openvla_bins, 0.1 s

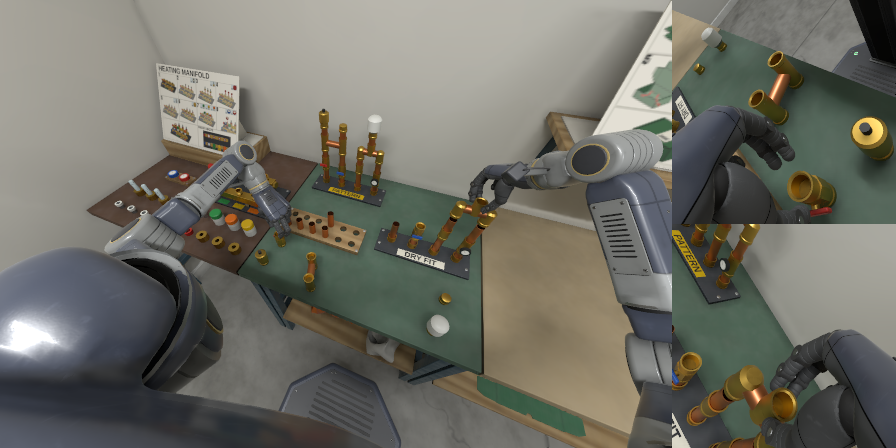R 354 -51 545, 0 63 78, -14 -77 62, 22, tips 16 29 124, 24 66 125, 6 66 125, -10 43 56, -22 41 51. L -188 16 712, 0 63 78, -73 -53 43, 41, tips 15 -19 124, 24 -74 125, 6 -75 125, -10 -40 66, -22 -38 59. Base. Head 22 51. Camera 1445, 0 -63 -78

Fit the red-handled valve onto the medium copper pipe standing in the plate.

128 129 129 128 128 128 20 128 128 128 128 128 128 128 128 128 128 128 128 128 128 128 128 129 130 128 128 128 107 128 128 128 128 128 128 128 128 128 128 128 128 128 128 128 128 128 128 128 128
